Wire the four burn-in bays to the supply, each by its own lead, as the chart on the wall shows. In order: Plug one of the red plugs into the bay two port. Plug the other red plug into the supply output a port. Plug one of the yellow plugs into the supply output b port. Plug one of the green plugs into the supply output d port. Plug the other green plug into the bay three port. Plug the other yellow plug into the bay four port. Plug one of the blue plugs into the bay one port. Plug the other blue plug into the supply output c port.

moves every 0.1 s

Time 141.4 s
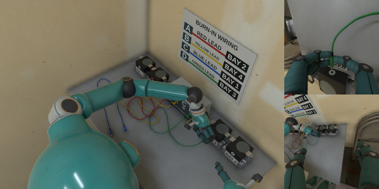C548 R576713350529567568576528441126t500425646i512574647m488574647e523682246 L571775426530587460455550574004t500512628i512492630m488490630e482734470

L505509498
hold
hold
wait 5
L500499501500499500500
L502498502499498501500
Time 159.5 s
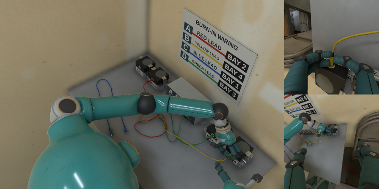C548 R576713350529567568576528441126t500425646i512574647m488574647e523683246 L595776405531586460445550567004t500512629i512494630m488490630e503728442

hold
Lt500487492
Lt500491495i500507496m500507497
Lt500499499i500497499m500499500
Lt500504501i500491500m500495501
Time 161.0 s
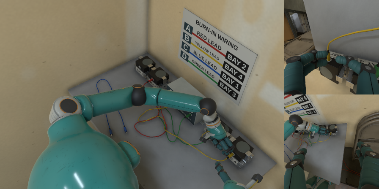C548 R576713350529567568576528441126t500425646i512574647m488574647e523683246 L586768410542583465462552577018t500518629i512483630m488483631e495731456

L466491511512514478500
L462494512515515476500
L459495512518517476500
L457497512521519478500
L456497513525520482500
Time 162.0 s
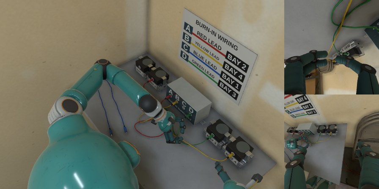C548 R576713350529567568576528441126t500425646i512574647m488574647e523683246 L541763425562577484548479585018t500518629i512483630m488483631e455724489

L465495513522521516500
L467496511519521518500
L469496511516520521500
L469495512513520523500
L469496511511520523500
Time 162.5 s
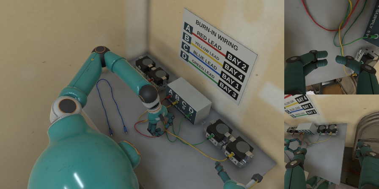C548 R576713350529567568576528441126t500425646i512574647m488574647e523683246 L522762432527596494583480551018t500518629i512483630m488483631e455706490

L469496510509518522500
L471496510507516520500
L475497509504512516500
L480498507502507509500
L486499505501503504500
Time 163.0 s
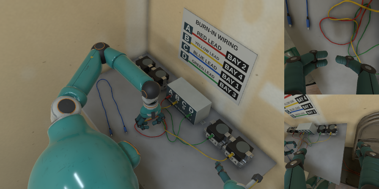C548 R576713350529567568576528441126t500425646i512574647m488574647e523683246 L508761437501600500596499529018t500518629i512483630m488483631e455701490

L493499502
L498500500
hold
hold
B499502500
B496507500
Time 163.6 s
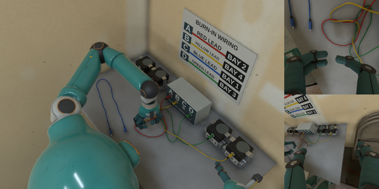C548 R576713350529567568576528441126t500425646i512574647m488574647e522683246 L507761437500600500596500529018t500518629i512483630m488483631e454701490

B492514500
B488522500
B484528500
B482531500
B482531500
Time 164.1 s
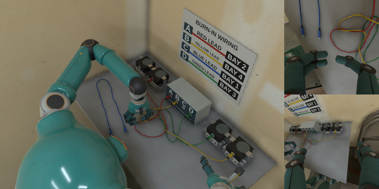C548 R563713356529567568576528441126t500425646i512574647m488574647e510683251 L494761443500600500596500529018t500518629i512483630m488483631e441701496

B483530500
B485527500
B488521500
B492513500
B497506500
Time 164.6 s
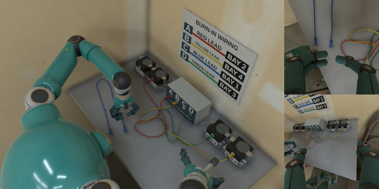C548 R549712362529567568576527441126t500425646i512574647m488574647e496683257 L480761449500600500596500529018t500518629i512483630m488483631e427701502

hold
hold
hold
hold
L498510501t500503500i500497500m500497500
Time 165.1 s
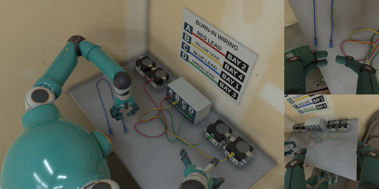C548 R549713362529567568576528441126t500425646i512574647m488574647e496683257 L480761449500600500596500529018t500518629i512483630m488483631e427701502

L498522502500501500500t500504500
L498533503500502500500m500497500
L498537503500502500500i500498500
L497535503500502500500
L498530503
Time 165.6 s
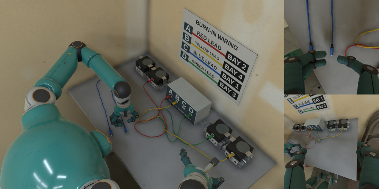C548 R549713362529567568576528441126t500425646i512574647m488574647e496683257 L479777450500600500596500527025t500521629i512480630m488480631e426710503

L498526502
L499522501
L500517500
L501513500
L500509500
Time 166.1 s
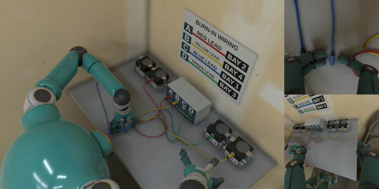C548 R549713362529567568576528441126t500425646i512574647m488574647e496683257 L479788450500600500596500527025t500522629i512480630m488480631e426717503

L500506500
hold
hold
hold
Lt500495501i500504501m500503501
Lm500504501
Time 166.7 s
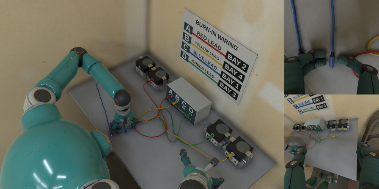C548 R549713362529567568576528441126t500425646i512574647m488574647e496682257 L479789450500600500596500527022t500520629i512481630m488481630e426718503

Lt500495501i500504501
Lt500497500i500505500m500504500
Lt500498500i500505500m500504500
Lt500498500i500505500m500504500
Lt500497501i500505501m500504501
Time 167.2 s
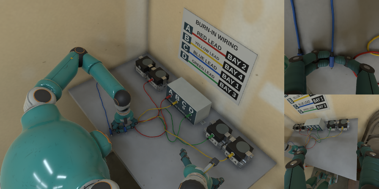C548 R549713362529567568576528441126t500425646i512574647m488574647e496683257 L479789450500600500596500527011t500515629i512488630m488487630e426718503

Li500504501m500504501
Lt500497501i500504501m500504501
Lt500499499i500501499m500501500
Lt500494495i500505496m500504497
Lt500489492i500509494m500508495
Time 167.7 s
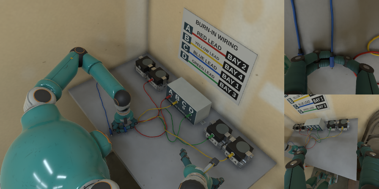C548 R549713362529567568576528441126t500425646i512574647m488574647e496683257 L479789450500600500596500527007t500513628i512490630m488489629e426718503

Lt500488492i500510494m500509495
L500496501m500510496
L500489501t500489494i500510495
L500479500501497500500
L500469500501493500500t500488493i500510495m500510495
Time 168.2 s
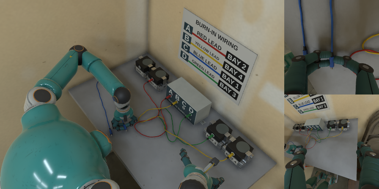C548 R549713362529567568576528441126t500425646i512574647m488574647e496683257 L479785451500600501596500528005t500512628i512491629m488490630e426715503

L501461505502487501500e501474500
L502457513503481502500
L503462528504476502500
L503472541505474502500
L503484549506472502500
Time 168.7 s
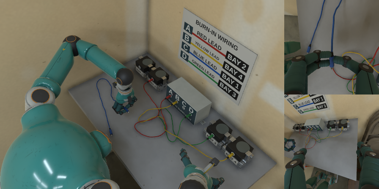C548 R549713362529567568576528441126t500425646i512574647m488574647e496683257 L480764465495600507576499565005t500512628i512491630m488490630e422702504

L504494551506471501500
L504499552507470500500
L503500552508470500500
L504500551508471499500
L504500550509471499500e499497500
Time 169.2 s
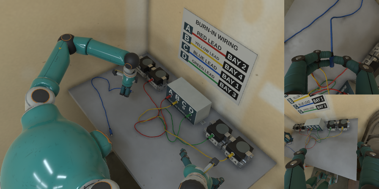C548 R549713362529567568576528441126t500425646i512574647m488574647e496683257 L482763493489598515530489595005t500512628i512491630m488490630e416701505

L504500551510471498500e502497499
L504500552510471497500e503500499
L504500552509472497500e506502499
L504502552509473497500e510504499
L505506553510474497500e513506498
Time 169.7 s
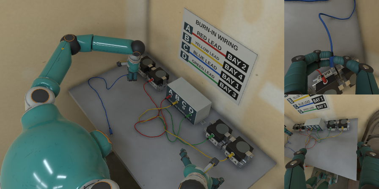C548 R549713362529567568576528441126t500425646i512574647m488574647e496682257 L484764522482596523476473593005t500512628i512491630m488490630e419701504

L505512552510476496500
L504520543509480496500
L503526532507485497500
L503524520504492498500
L502518511
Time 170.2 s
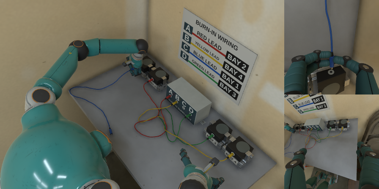C548 R549713362529567568576528441126t500425646i512574647m488574647e496683257 L486775541479594527450466579005t500512628i512491630m488490630e427708503

L501510505
L501503501501501500500
hold
hold
L500501500
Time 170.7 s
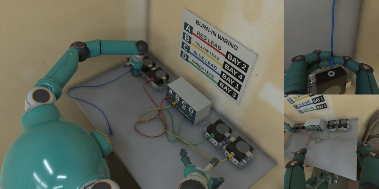C548 R549713362529567568576528441126t500425646i512574647m488574647e496683257 L487777541479594529450465579005t500512628i512491630m488490630e428709502

hold
hold
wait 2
L502501501500499500500
L504501502500498500500
L505501502500498500500
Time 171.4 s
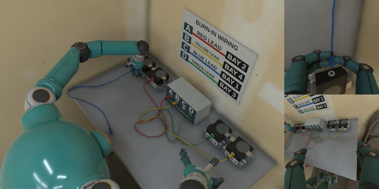C548 R549713362529567568576528441126t500425646i512574647m488574647e496683257 L488777542479594528449465578005t500512628i512491630m488490630e429710502

L505501503500498500500
L505501503500498500500
L505500503
L504499503
L505500503
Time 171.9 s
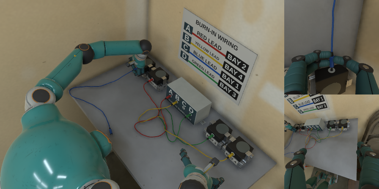C548 R549713362529567568576528441126t500425646i512574647m488574647e496683257 L490777543478594527447465577005t500512628i512491630m488490630e433711500

L505500503
L505500503
L505499503
L506499504
L507499504
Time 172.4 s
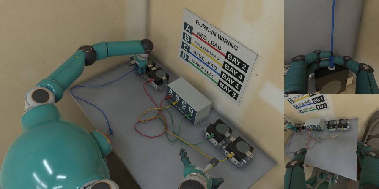C548 R549713361529567568576528441126t500425646i512574647m488574647e496683257 L492778545478594527447465577005t500512628i512491630m488490630e437712499

L509499504
L510499505
L510499505
L510499504
L512499505
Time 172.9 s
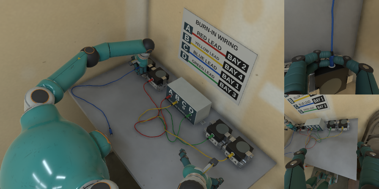C548 R548713361529567568576528441126t500425646i512574647m488574647e496683257 L493778546477593527447465577005t500512628i512491630m488490630e440713497

L514499506
L502501500500500500500
L501501500
hold
hold
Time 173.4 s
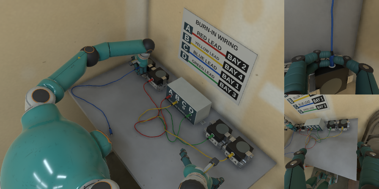C548 R549713362529567568576528441126t500425646i512574647m488574647e496683257 L493778545477593527448464577005t500512628i512491630m488490630e439712498

hold
Lt500488493i500512494m500511494
L503500500500501499500
L501500499
L500500499
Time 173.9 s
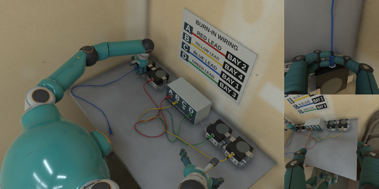C548 R549713362529567568576528441126t500425646i512574647m488574647e496683257 L493777545478594528448465578004t500512628i512491631m488490630e438712498

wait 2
Lt500491495i500509495m500507496
Li500508495m500507497
Lt500495498i500504498m500503499
Lt500499500i500501500m500501500
Lt500501500i500499500m500499500
Lt500503499i500497499m500497499
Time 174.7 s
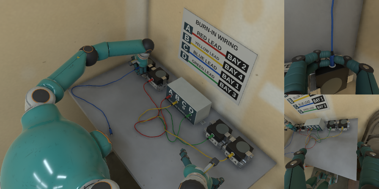C548 R549713362529567568576528441126t500425646i512574647m488574647e496683257 L493777545478594527448465578007t500513629i512490631m488490631e438712498

Lt500503499i500496499m500496499
Lt500504500i500496500m500496500
Lt500503500m500497500
Lt500501500i500496500
Li500497500m500498500
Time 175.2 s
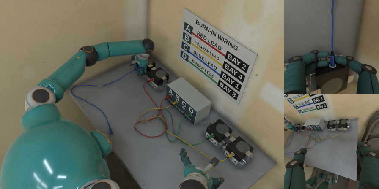C548 R549713362529567568576528441126t500425646i512574647m488574647e496683257 L493777545478594527448465578015t500518628i512486631m488485630e438712498

Lt500500501
L500495498t500500501
L500486493500502500500
L500480484501507499500
L498479474502513498500
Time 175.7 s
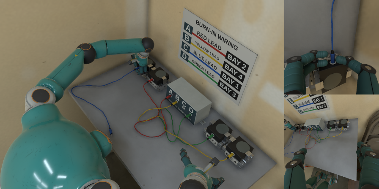C548 R549713362529567568576528441126t500425646i512574647m488574647e496683257 L493772542480593529451465580017t500518629i512484631m488484630e434709500

L495482465502518497500
L493487458503522497500
L491492452504526498500
L490495449505528500500
L491497448504529502500e481489502
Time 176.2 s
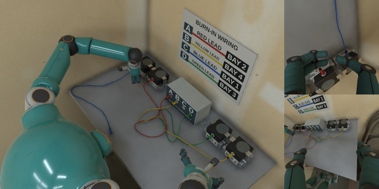C548 R549713362529567568576528441126t500425646i512574647m488574647e496683257 L489765519499591542487459590017t500518629i512484631m488484630e416703505

L491498449503530505500
L491498449501530507500
L491498449499530509500
L491497450497530510500
L491497450494530512500
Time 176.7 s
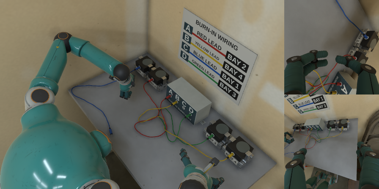C548 R549713362529567568576528441126t500425646i512574647m488574647e496682257 L484764491512591540543459581017t500518629i512484631m488484630e413699505

L492497451492529513500
L493497452490528512500
L493497453487526512500
L492497452486525512500
L492497453486524510500
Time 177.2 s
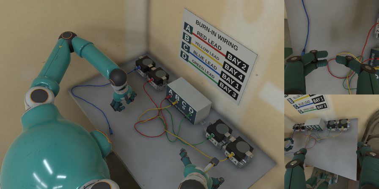C548 R549713362529567568576528441126t500425646i512574647m488574647e496682257 L479762464506598516584486552017t500518629i512484631m488484630e419697504

L493497457487521508500e514499497
L494498464490515505500
L496499472494509503500
L497499481497504501500
L499499491
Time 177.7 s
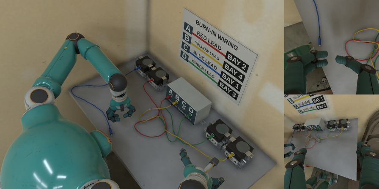C548 R549713362529567568576528441126t500425646i512574647m488574647e496682257 L476761446500600501595500530017t500518629i512484631m488484630e427698502

L500500498499500500500
hold
hold
hold
hold
L500499500
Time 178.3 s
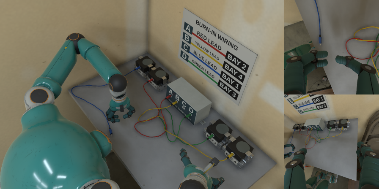C548 R549713362529567568576528441126t500425646i512574647m488574647e496682257 L476761445500600500595500530017t500518629i512484631m488484630e427698502

hold
hold
hold
B498501500
B490507501
B480514501
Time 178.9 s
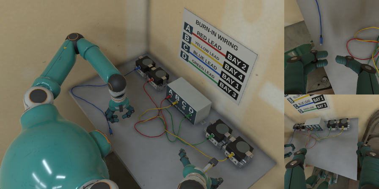C548 R547713362528567568576528441126t500425646i512574647m488574647e494682257 L474761445499600500595501530017t500518629i512484631m488484630e425698502

B473518500
L495499500 B475517500
B485510500
hold
hold
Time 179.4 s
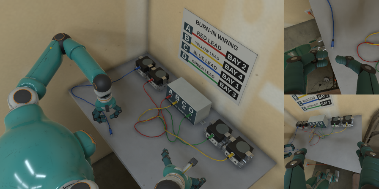C548 R535713361529567568576528441126t500425646i512574647m488574647e482682257 L462761444500600500595500530017t500518629i512484631m488484630e413698501

hold
hold
hold
hold
hold
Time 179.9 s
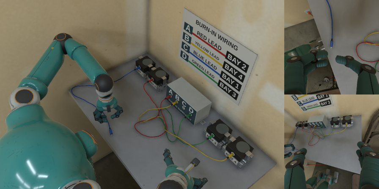C548 R536713361529567568576528441126t500425646i512574647m488574647e483682257 L463760444500600500595500530017t500518629i512484631m488484630e413698501

hold
hold
L499510501t500502500i500498500m500498501
L499522503500501500500t500504500i500496500m500496501
L498533505
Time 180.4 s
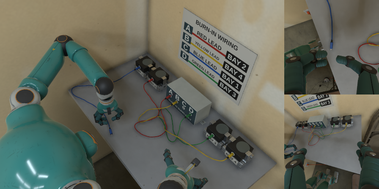C548 R536713361529567568576528441126t500425646i512574647m488574647e483682257 L463767445500600500596500529021t500520629i512481631m488482631e413700502

L497537506500501500500m500497500
L497535505
L497531504501501500500
L499526502
L500522501500501499500
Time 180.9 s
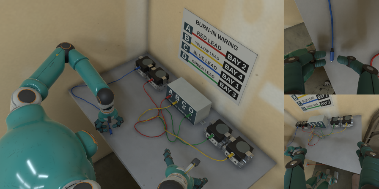C548 R536713361529567568576528441126t500425646i512574647m488574647e483682257 L462784447500600500596500528025t500521629i512480631m488480631e412711502

L500517500
L500513500500500500500
L500509500
L500506500
L500503500
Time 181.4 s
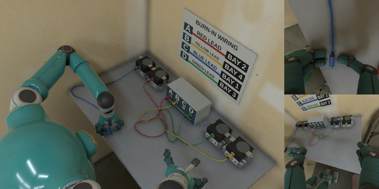C548 R536713361529567568576528441126t500425646i512574647m488574647e483682257 L462789447500600500596500528025t500521629i512480630m488480630e412715502

hold
hold
Lt500494500i500505500m500504500
Lm500504501
Lm500504501
Lt500497501i500504501m500504501
